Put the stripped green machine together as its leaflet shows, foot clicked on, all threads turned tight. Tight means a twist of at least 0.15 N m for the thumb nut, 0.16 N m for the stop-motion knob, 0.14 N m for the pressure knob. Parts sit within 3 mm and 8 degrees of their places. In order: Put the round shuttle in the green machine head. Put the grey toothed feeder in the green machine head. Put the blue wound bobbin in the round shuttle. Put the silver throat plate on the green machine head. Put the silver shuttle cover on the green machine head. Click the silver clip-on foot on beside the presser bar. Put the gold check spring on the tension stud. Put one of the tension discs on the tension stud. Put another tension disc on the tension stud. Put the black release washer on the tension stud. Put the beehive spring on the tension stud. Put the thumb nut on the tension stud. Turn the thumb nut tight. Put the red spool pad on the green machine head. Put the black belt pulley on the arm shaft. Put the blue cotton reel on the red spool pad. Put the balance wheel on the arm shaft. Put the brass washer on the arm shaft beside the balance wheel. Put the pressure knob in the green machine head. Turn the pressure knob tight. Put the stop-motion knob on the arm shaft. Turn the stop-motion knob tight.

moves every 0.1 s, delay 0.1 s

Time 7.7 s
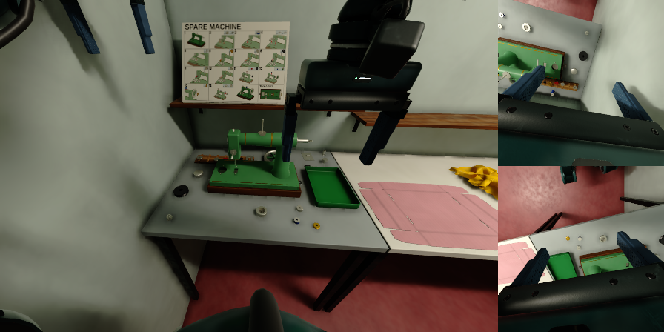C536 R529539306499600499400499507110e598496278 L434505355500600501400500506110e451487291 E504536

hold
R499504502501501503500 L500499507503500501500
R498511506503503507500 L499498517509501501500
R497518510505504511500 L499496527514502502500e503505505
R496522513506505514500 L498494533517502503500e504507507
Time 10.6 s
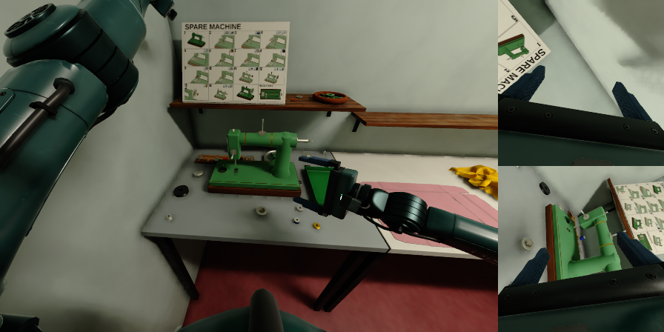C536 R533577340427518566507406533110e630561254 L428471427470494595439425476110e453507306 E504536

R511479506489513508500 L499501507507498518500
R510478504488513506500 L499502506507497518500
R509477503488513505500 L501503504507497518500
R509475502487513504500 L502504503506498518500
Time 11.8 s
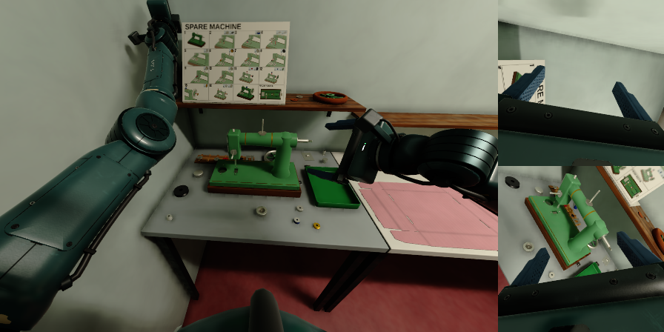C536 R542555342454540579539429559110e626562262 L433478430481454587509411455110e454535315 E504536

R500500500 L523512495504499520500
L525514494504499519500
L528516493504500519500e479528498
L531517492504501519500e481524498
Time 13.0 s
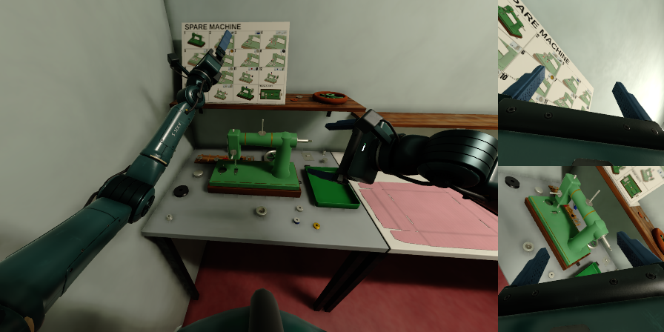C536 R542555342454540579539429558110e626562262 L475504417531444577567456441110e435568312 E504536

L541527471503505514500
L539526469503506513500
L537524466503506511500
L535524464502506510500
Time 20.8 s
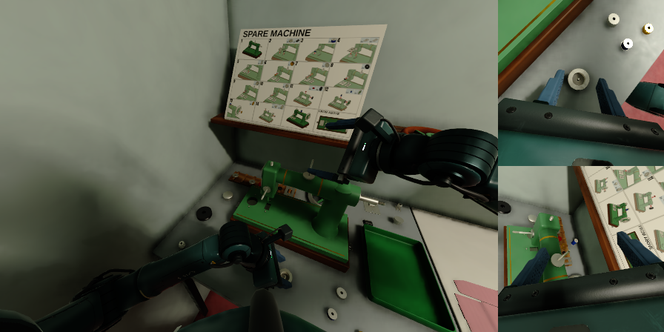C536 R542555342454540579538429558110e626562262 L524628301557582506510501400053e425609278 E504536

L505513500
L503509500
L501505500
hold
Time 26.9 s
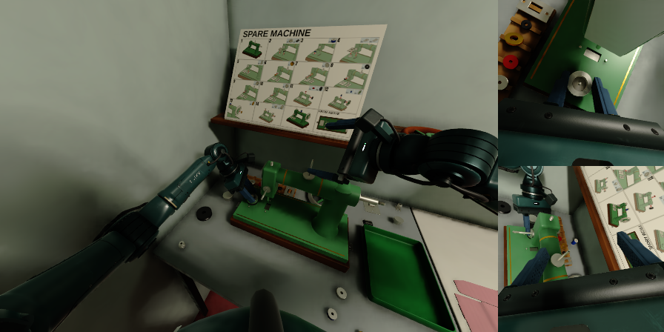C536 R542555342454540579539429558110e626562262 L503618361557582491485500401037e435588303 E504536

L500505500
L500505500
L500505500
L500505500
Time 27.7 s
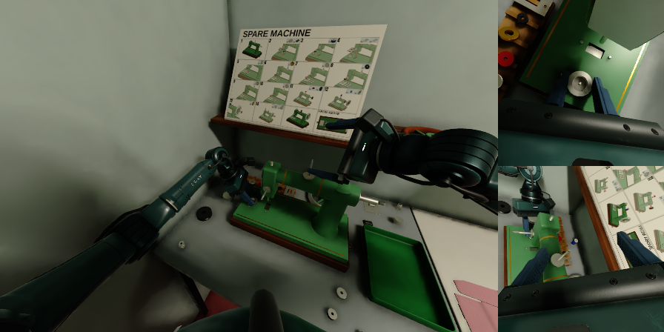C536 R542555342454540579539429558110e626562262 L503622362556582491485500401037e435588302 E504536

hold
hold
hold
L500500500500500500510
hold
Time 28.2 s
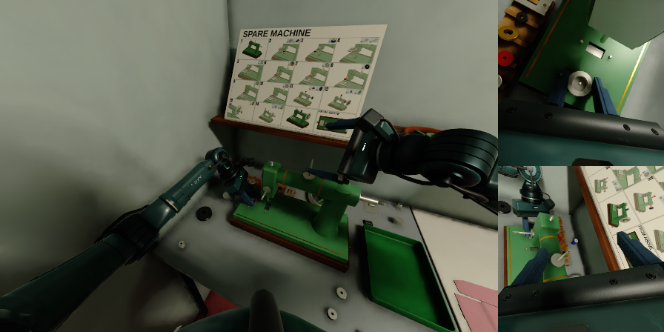C536 R542555342454540579539429558110e626562262 L503623362556582491485500401037e435589302 E504536

hold
hold
hold
hold
R507504496496501498500 L496489501e500500499
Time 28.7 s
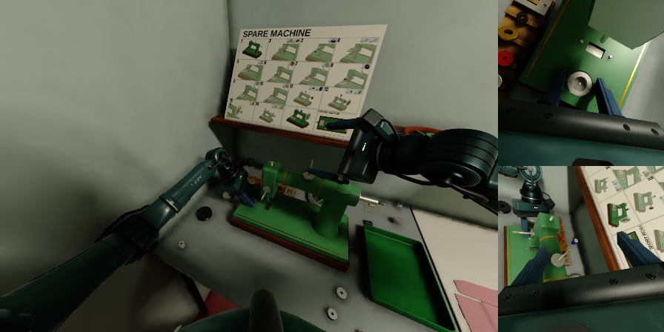C536 R542555342454540579538429558110e626562262 L503623362556582491485500401047e435589302 E504536

R515509491491503495500 L494480504501498499500e497498501
R521513486487504493500 L500482511503493496500
R524516485485504492500 L506491519504487493500
R527517485484505492500 L508495522503484492500
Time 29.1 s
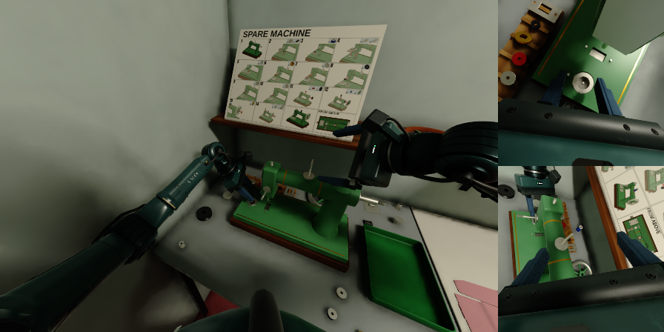C536 R549559338461554575536434566110e628559259 L502617365559580497491503400047e434588302 E504536

R528518484484505491500 L507495523503483493500
R528518484484505491500 L505494522502483494500
R528519485483505491500 L502493522502483494500
R529520487483506491500 L500492521501482494500
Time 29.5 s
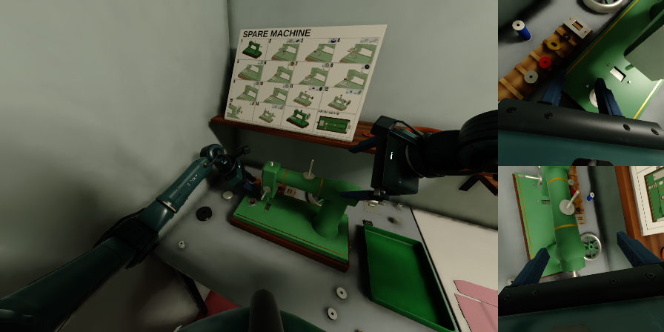C536 R561567331474574562533447578110e630555256 L505614374565574516516506402047e435590301 E504536

R530522488484507492500 L498492520499482495500
R531524490484507492500 L496492518498482495500
R532526492485507491500 L495492517498483495500
R533529495486508491500 L494492515497483494500
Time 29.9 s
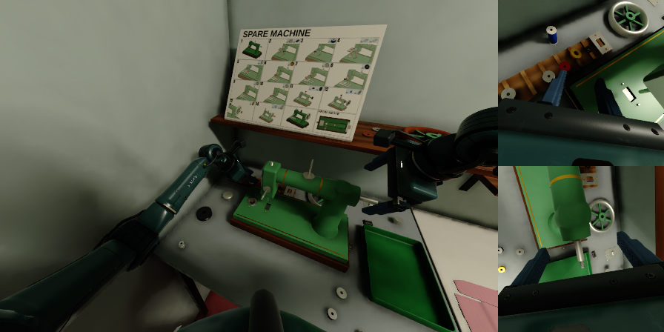C536 R574576327489589544536462585110e631554254 L504611382565569532542503409047e435591300 E504536

R536533497486510492500 L494491514496483494500
R539535500487512492500 L493491511495483494500e504504497
R541536503489513493500 L493491509495484493500
R541535506493514494500 L492492507494484493500
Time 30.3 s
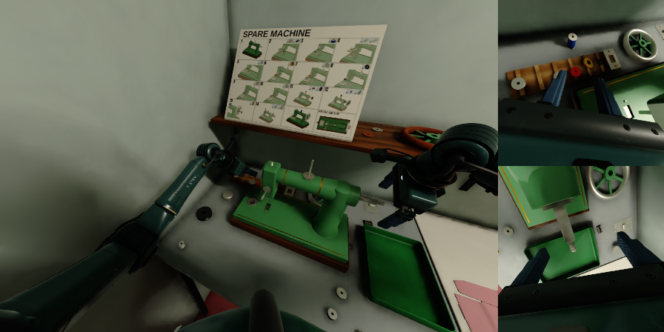C536 R589590326505596526545474586110e631555254 L501607388562566544563493422047e436592299 E504536

R541534508496516495500 L491493505494484493500
R538532510500517496500 L491493502493485492500
R533530513503518497460 L491495500493485491500
R525526514505518498460 L490496497493486491500
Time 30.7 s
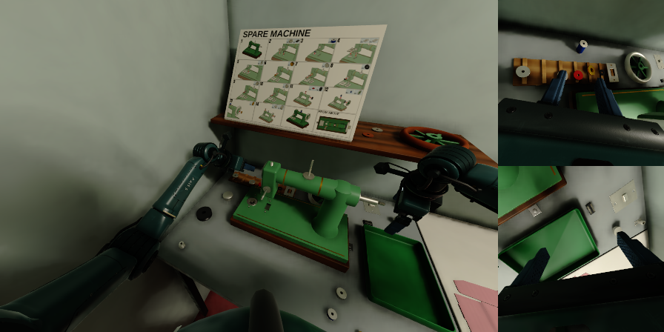C536 R606605330517597519562475574109e631558252 L497604389558563551576478439047e436595297 E504536

R518524514506518499460 L489497495493487490500
R512521514507518500460 L488499493493488490500
R508519513508517501460 L489500492493489491500
R505516513508517502464 L490501492494492493500
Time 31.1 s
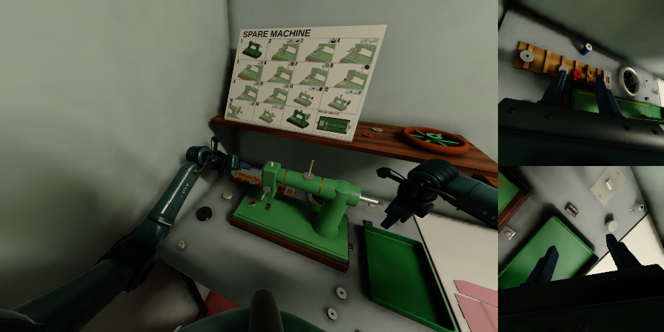C536 R613615336523595522579469553073e630562254 L493603387557560556582462458047e434599293 E504536

R504514512507517503500 L492501493496494495500
R502512512507517504500 L495501496498497497500
R500511511507517504500
R499510510506517505500
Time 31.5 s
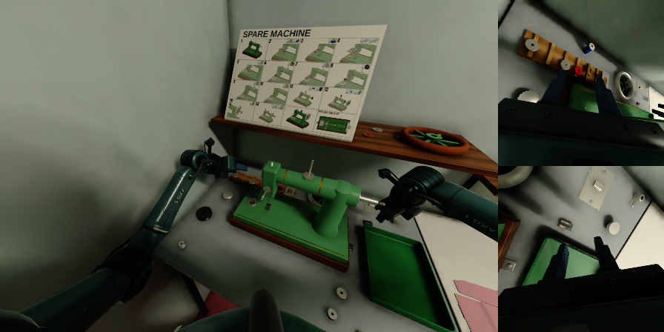C536 R614620340524594525590469531042e628565256 L490603385557559557582454466047e433602290 E504536

R498509509505517506500
R498508507504517506500
R496507506504517507500
R496507505504517508500
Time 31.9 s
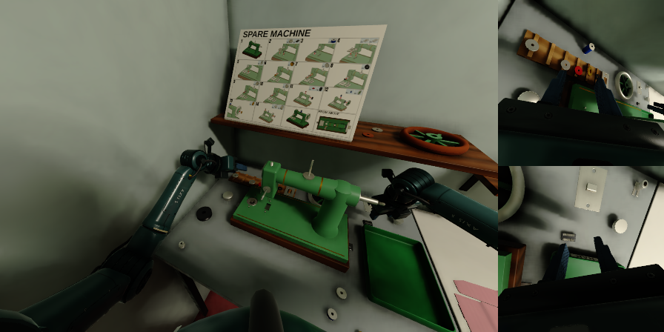C536 R614625344523594526597476502042e626569259 L490603385557559557582454466047e433602290 E504536

R495507504503517509500
R494507502502516509500e498502503
R493507501502516509500
R494506500502515509500
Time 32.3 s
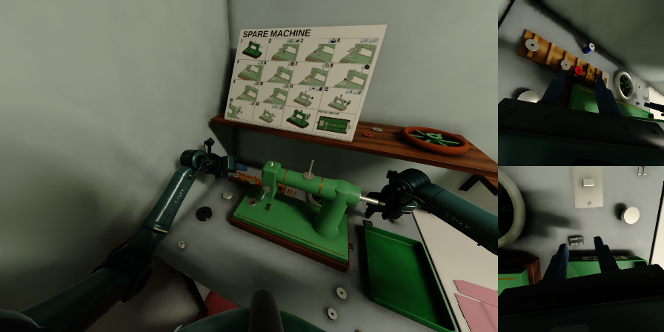C536 R611627346517596524597489477042e624571260 L490603385557559557582454466047e433602290 E504536

R494506499501513508500
R496506500501510506500
R498507501500507504500
R499505500
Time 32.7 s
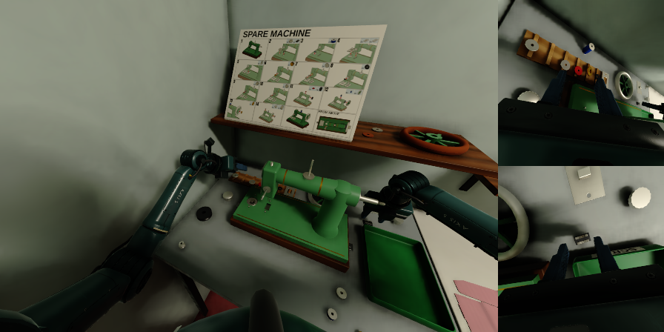C536 R609630345511597524592499460042e624572260 L490603385557559557582454466047e433602290 E504536

R499502500500501501500
hold
hold
R503506501500494500500
R504511503500490500500
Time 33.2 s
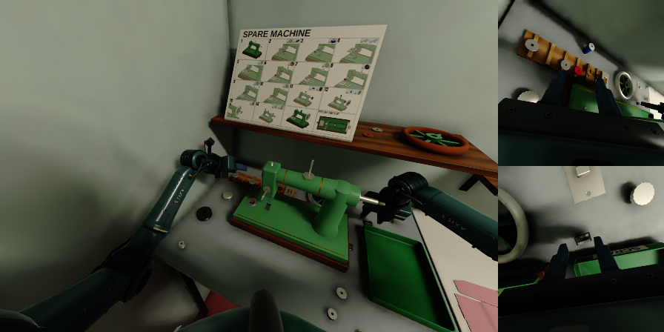C536 R609631346510597523591501458042e623573260 L490603385557559557582454466047e433602290 E504536

R504514503500492500500
R501514503500496500500
R500512502
R500509501
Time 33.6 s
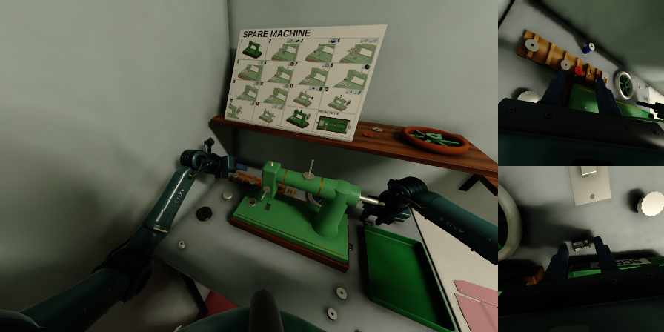C536 R610636347507597524595501468042e623574260 L490603385557559557582454466047e433602290 E504536

hold
hold
hold
R500502500500500500477
hold
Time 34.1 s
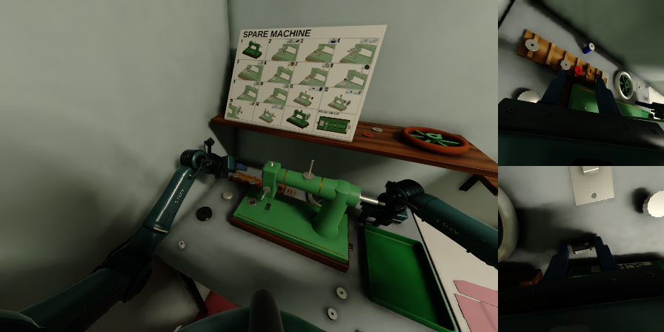C536 R610638347507597524595501468042e622575261 L490603385557559557582454466047e433602290 E504536

hold
hold
hold
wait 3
R501488498500499499500
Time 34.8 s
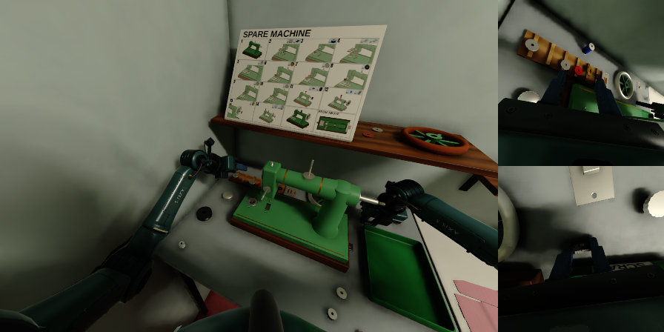C536 R610638347507597524595501468028e622575261 L490603385557559557582454466047e433602290 E504536

R501474496500497499500
R500464490500491497500
R499465482499485496500
R498471476498482496500
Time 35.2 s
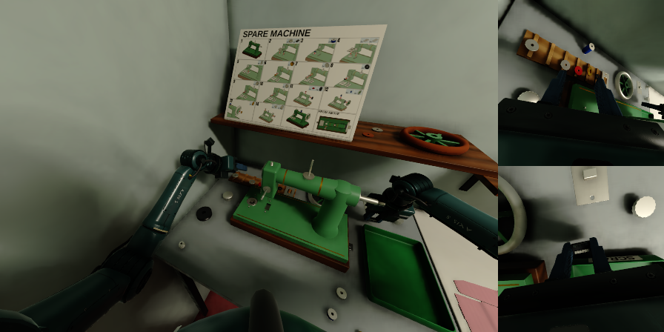C536 R610631346508597525596500472028e625571258 L490603385557559557582454466047e433602290 E504536

R498478475496481496500
R497482477494481497500
R497483479492482498500
R497484482492482499500
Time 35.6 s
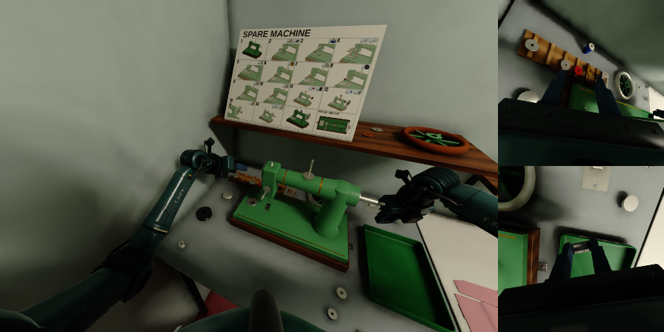C536 R610620336508597523600493498028e630564251 L490603385557559557582454465047e433602290 E504536

R497484484492482499500
R495485485492483500500
R492484485491483500500
R489485484492482501500
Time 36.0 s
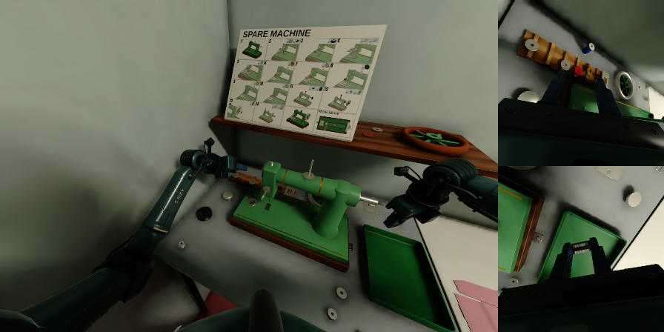C536 R608612328504599513596493528028e631560250 L490603385557559557582454466047e433602290 E504536

R484485483493482502500
R478485482495482502500
R471486482496481502500
R465487481497481502500
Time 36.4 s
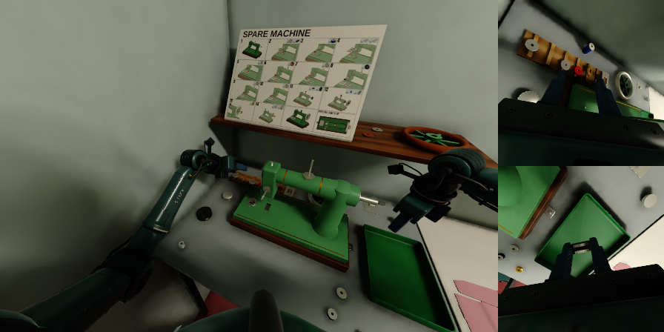C536 R603606322501600504587497549028e631559250 L490603385557559557582454466047e433602290 E504536

R461487481499481503500
R460489480500481504500
R459492479501482504500
R457496481501481505500
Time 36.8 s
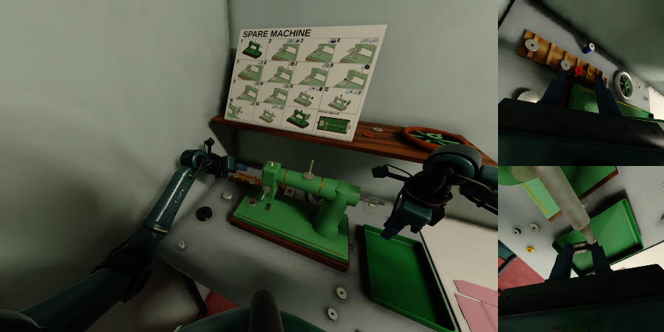C536 R586600312496600501567502574028e631559251 L490603385557559557582454466047e433602290 E504536

R457500484501481505500
R457505488502481504500
R458509492502482504500
R457512496502481504500
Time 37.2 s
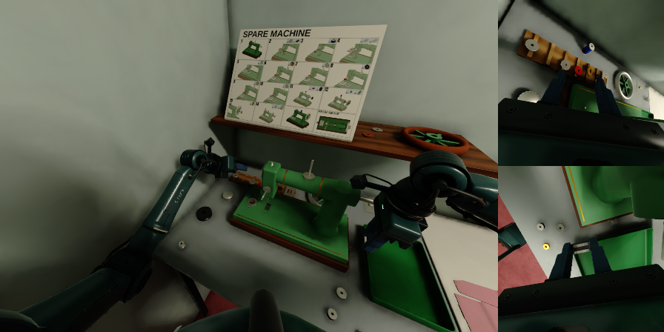C536 R570599306490599502547503588028e629562256 L490603385557559557582454466047e433602290 E504536

R456515499501481505500
R457518503501481504500
R457521506501481504500
R457524508501481504500
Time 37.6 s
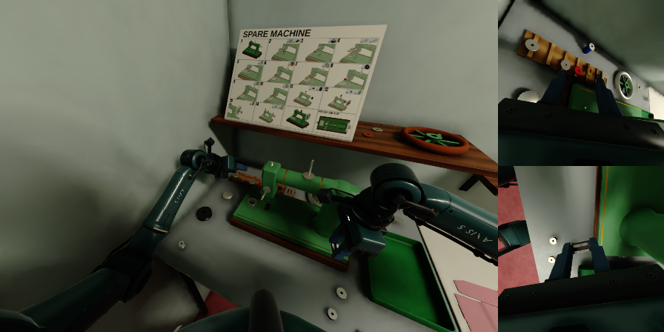C536 R550606304483599500517503598028e621571267 L490603385557559557582454466047e433602290 E504536

R458526509501482504500
R459529510501482504500
R461532511501482504500
R466533510501483503500
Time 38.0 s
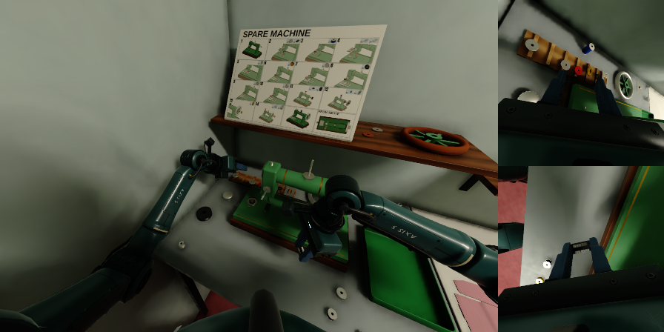C536 R531617308478597495489502599028e608580277 L490603385557559557582454466047e433602290 E504536

R471534508501484503500
R480530505500489502500
R489524502500493502500
R495514501
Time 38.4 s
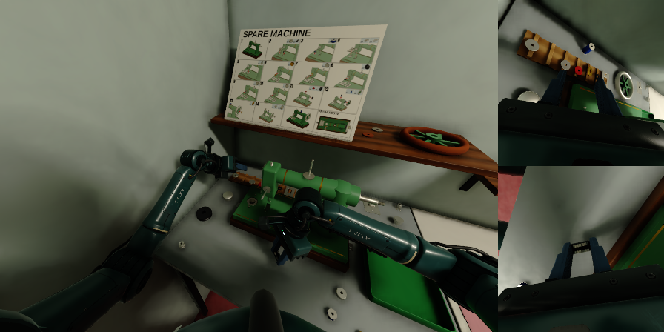C536 R520630311476597491469501595028e598587281 L490603385557559557582454466047e433602290 E504536

R499505500
hold
hold
R501500500
R501502500
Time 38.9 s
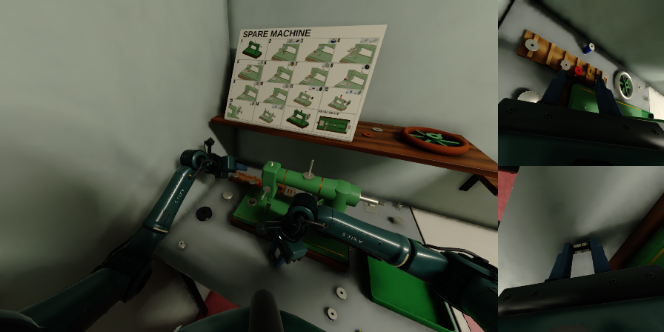C536 R518635311475596490465500594028e597588281 L490603385557559557582454466047e433602290 E504536

R501503499
R501505499
R500505500
R500505500
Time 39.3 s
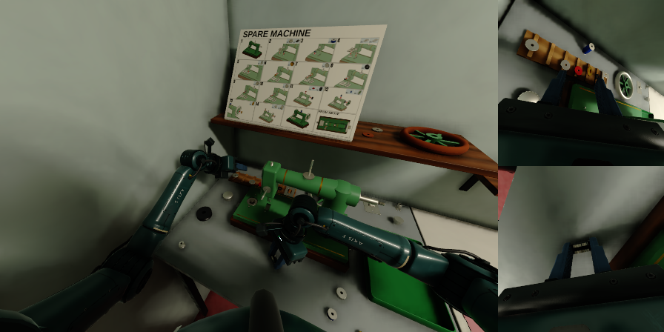C536 R518636311475596490465500594028e598589280 L490603385557559557582454466047e433602290 E504536

R500504500
R500503500
hold
hold
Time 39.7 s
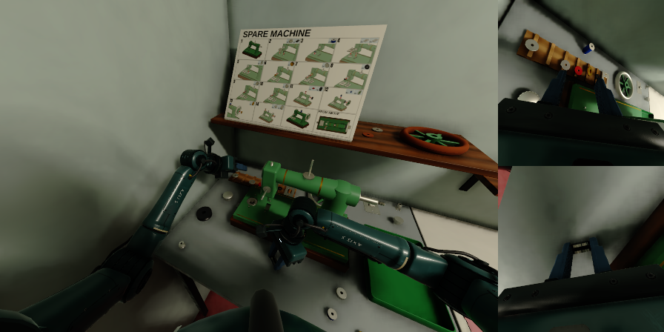C536 R518638311475596490465500594028e598589280 L490603385557559557582454466047e433602290 E504536

R500501500500500500510
R500501500500500500507
hold
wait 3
R501488500
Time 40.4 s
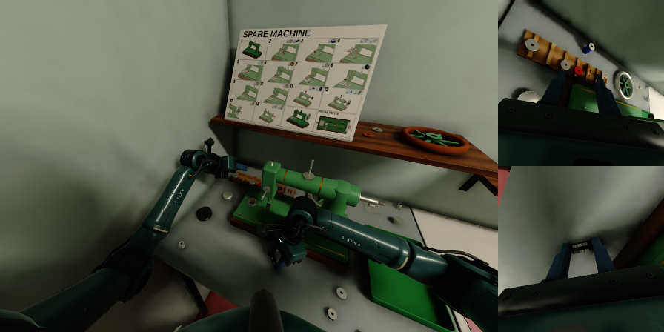C536 R518638311475596491465500594035e598589280 L490603385557559557582454466047e433602290 E504536

R501475501500500501500
R499465505502500506500
R497464507502499510500
R496469507502499511500
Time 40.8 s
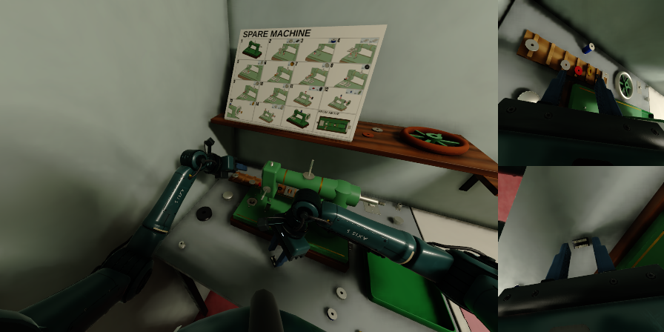C536 R518629312472596491465498594035e599586281 L490603385557559557582454466047e433602290 E504536

R496475505502499509500
R498487502501499505500
hold
R500500500
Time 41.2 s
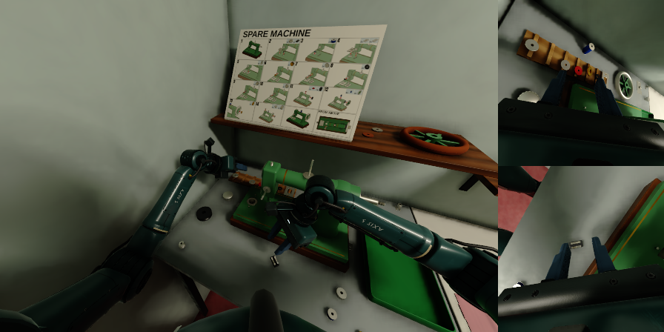C536 R517618314460592493464491593035e602584281 L490603385557559557582454465047e433602290 E504536

hold
B499500501
B493496509
B483489524
B471481542
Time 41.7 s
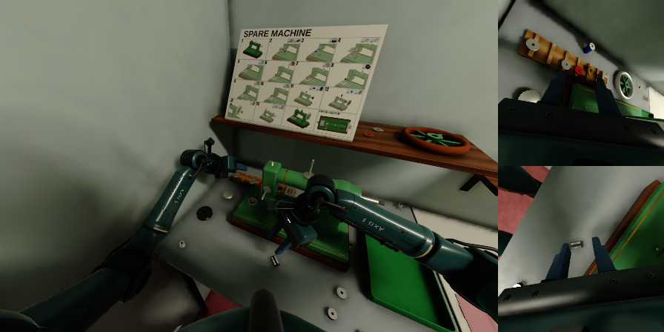C536 R517619314460591493464492593035e602584280 L490604384557559557582454466047e433602289 E504536

B462475556
B456470565
B455469567
B457470565
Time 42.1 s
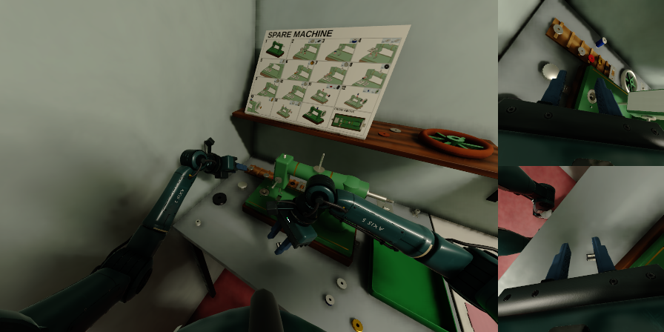C536 R517618314460591493464492593035e602584281 L490603385557559557582454465047e433602290 E504536

B462473558
B471480545
B481487529
hold
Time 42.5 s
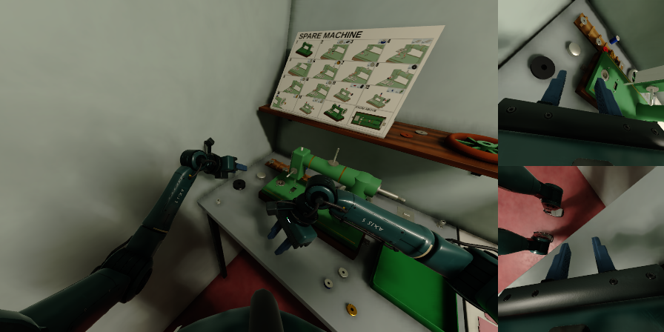C536 R517618314460591493464491593035e602584281 L490603385557559557582454465047e433602288 E504536

hold
hold
hold
hold
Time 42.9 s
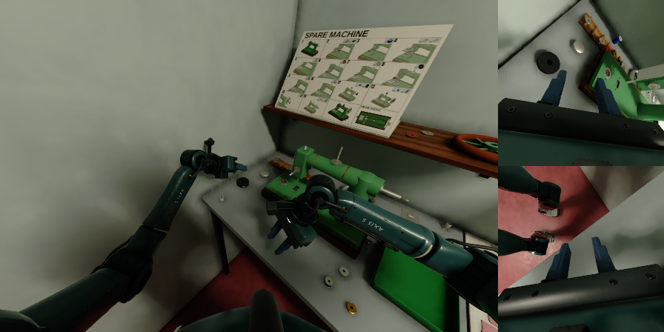C536 R517619314460591493464491593035e602584280 L490604385557559557582454466047e433602289 E504536

hold
hold
R507502499501503504500
R514504498502506508500
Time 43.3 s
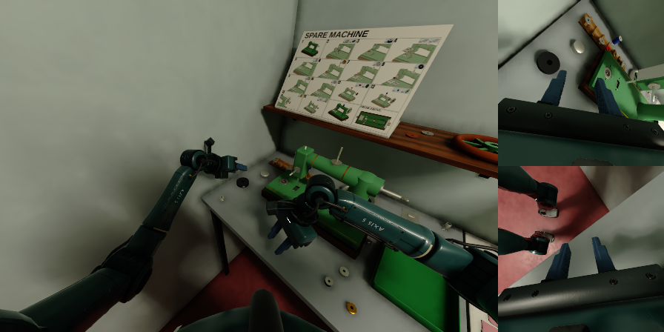C536 R517618314459591493465491593035e602584280 L490603385557559557582454466047e433602290 E504536

R521506497503508511500
R522507497503510514500
R523507497503511515500
R524506497503511514500
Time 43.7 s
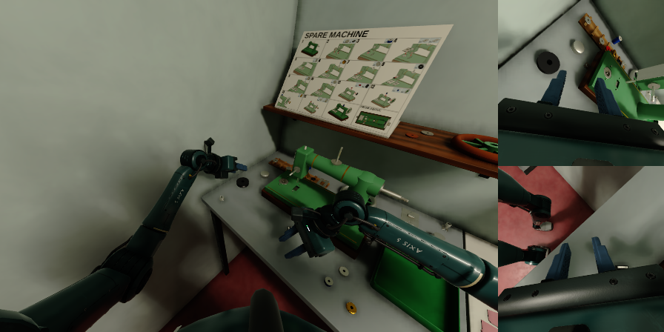C536 R524621313446584502477484596035e613584267 L490603385557559557582454465047e433602290 E504536

R523505497503511514500
R522505498503512514500
R520504499503513514500
R519503499503513514500
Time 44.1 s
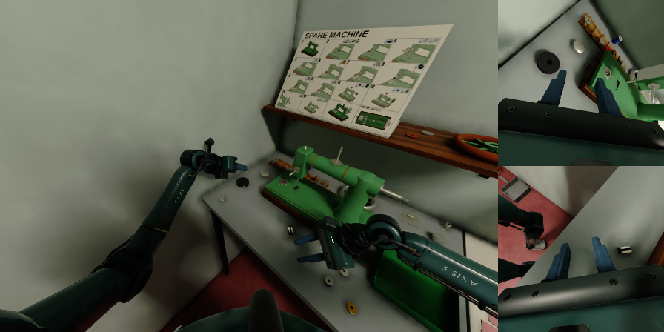C536 R535623312430569518501476597035e624580249 L490603385557559557582454465047e433602290 E504536

R516502500503513513500
R515503501502514513500
R512502502502514512500
R511501503502515511500
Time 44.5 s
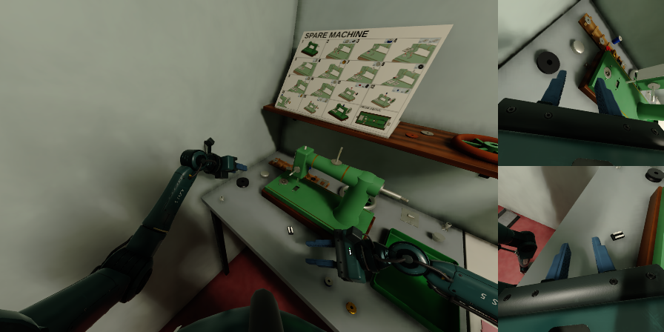C536 R542624312424554535525475594035e629574237 L490603385557559557582454465047e433602290 E504536

R509500504501515510500
R507500504500516510492
R505500505500517509500
R504500505500517508500
